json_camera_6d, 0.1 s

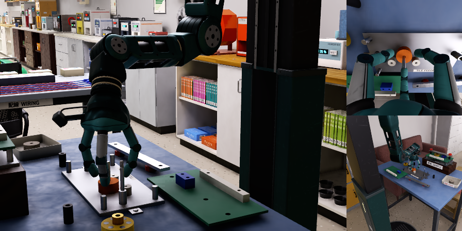R -130 114 965, 1 98 21, 5 -21 98, 53, tips 0 -35 153, 30 17 153, -30 18 153. Base. Camera 1202, -1 -98 -21
{"arm": {"position": [-0.130, 0.114, 0.965], "rotation": [-0.999, 0.000, 0.050, 0.049, -0.214, 0.976], "gripper": 0.053, "thumb": [0.000, -0.035, 0.153], "index": [0.030, 0.017, 0.153], "middle": [-0.030, 0.018, 0.153]}, "base": [0.000, 0.000, 0.000]}

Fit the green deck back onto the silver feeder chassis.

{"arm": {"position": [-0.131, 0.089, 0.959], "rotation": [-0.999, 0.000, 0.049, 0.048, -0.215, 0.975], "gripper": 0.053, "thumb": [0.000, -0.035, 0.153], "index": [0.030, 0.018, 0.153], "middle": [-0.030, 0.018, 0.153]}, "base": [0.000, 0.000, 0.000]}
